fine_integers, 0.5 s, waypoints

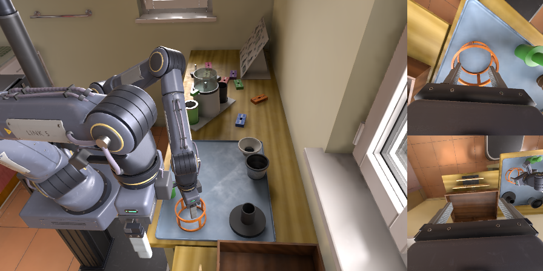R 390 -420 478, 0 0 -100, 0 100 0, 110. L 395 -113 77, 0 0 -100, -43 90 0, 64. Base. Camera 519 -694 909, -8 76 -65, 100 7 -5
38955,-42036,47789,-10,-31400,-42,11000,39482,-11325,7699,-6911,30628,-6,6399,0,0,0

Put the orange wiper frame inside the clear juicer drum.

38941,-42037,47791,-9,-31405,-16,11000,39561,-11205,6768,-6913,30642,24,8399,-12,16,0
